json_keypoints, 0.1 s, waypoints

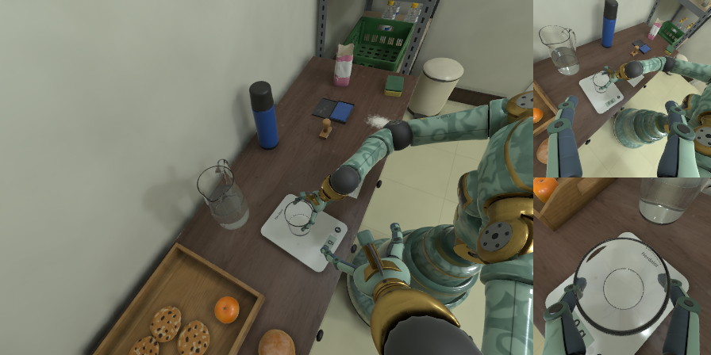R 446 195 98, 49 44 -75, 67 -74 0, 72, tips 0 -42 97, 0 41 97. L 292 320 407, 42 -65 -63, -72 -66 21, 83, tips 0 50 96, 0 -49 97. Camera 308 465 757, 36 -43 -83, -86 -49 -12
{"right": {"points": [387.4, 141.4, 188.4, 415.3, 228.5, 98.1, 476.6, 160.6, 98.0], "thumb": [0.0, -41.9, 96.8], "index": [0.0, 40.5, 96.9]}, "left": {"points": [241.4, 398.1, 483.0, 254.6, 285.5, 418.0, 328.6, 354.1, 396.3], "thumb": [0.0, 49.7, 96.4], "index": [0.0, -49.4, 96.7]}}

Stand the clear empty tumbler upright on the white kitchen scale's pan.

{"right": {"points": [388.1, 141.6, 185.4, 420.6, 223.4, 95.2, 472.6, 165.8, 95.1], "thumb": [0.0, -36.9, 97.8], "index": [0.0, 32.5, 97.9]}, "left": {"points": [241.0, 397.3, 482.8, 254.3, 284.8, 417.7, 328.4, 353.4, 396.1]}}
